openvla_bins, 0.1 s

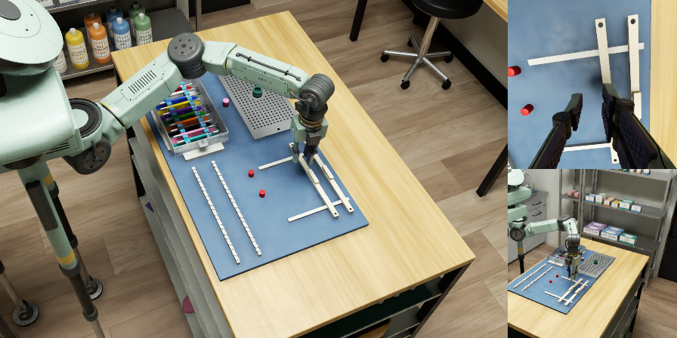R 134 -37 1549, -8 61 79, 96 -17 23, 25. Base. Camera 1289, 6 -61 -79

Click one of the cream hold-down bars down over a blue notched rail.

135 136 129 128 123 122 52 128 128 128
